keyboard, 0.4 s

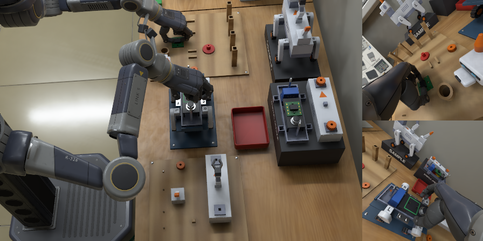R -46 1043 728, 2 100 0, 100 -2 3, 57, tips 15 11 124, 23 82 125, 7 83 125, -10 40 66, -21 39 60. L -93 1180 1047, 6 100 0, -100 6 -3, 9, tips 18 -30 106, 18 -63 108, 7 -45 62, -10 -43 56, -22 -42 51. Base. Camera 1181, -6 85 53, 100 7 0

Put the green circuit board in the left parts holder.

R> f1 s1 L> x9
